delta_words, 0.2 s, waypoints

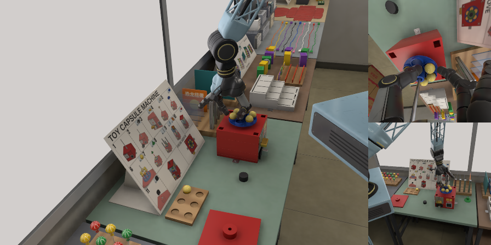R 137 618 1067, 14 97 17, -76 0 65, 35, tips 0 -30 176, 30 124 158, 0 28 178, -30 117 164. Camera 785, -3 52 85, 100 7 0

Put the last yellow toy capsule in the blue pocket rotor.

R left 10 up 20 near 10 tipaway 0 open 1t500500500i500501499m500500500r500505496
